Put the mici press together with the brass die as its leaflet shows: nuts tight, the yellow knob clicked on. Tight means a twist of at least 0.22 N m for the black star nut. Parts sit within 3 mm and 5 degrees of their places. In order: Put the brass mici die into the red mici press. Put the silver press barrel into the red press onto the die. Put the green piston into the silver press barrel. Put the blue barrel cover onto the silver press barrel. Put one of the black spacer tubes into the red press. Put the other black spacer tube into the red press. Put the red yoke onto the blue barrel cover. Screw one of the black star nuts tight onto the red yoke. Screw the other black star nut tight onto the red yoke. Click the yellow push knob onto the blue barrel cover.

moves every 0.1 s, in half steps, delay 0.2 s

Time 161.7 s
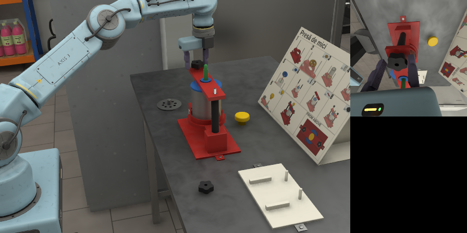C527 R516631589499600499583501555051e448582545

R480500510500390500500
R478500507501388502500
R478498501501390502500e482472493
R479500496500390500500
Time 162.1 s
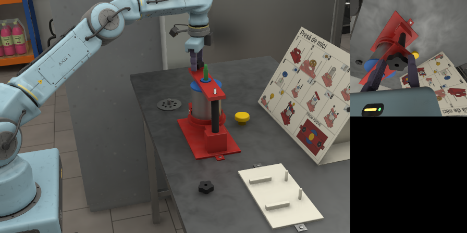C527 R512631592500600499515501599051e446578544

R480500493502390499500
R482500489502390499500
R485498484500392500500
R488498481500390500500
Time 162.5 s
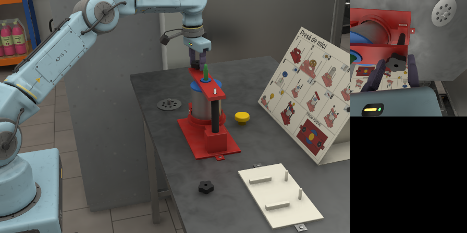C527 R508631591500600499437500578051e444570541

R493500480500392500500
R497500480500390500500
R501500482503394500500
R506500481503394500500
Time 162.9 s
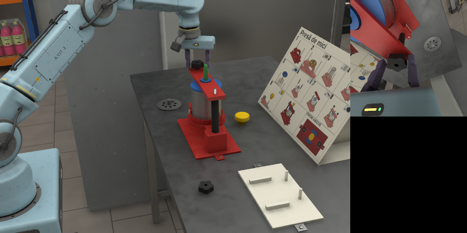C527 R505631587500600499400500505051e445564535

R508498481500396500500e513492478
R512500483500396500500
R515500486500404500500
R516500491500420500500
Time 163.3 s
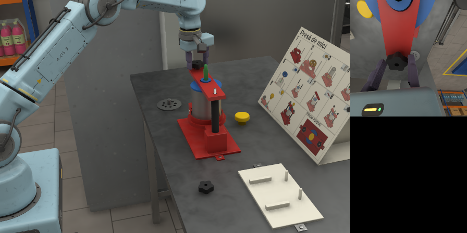C527 R507631583500600499427499431051e449562529

R512500499500440500494
R508500504501462502500
R504500505501480502460
R502500503502492499460
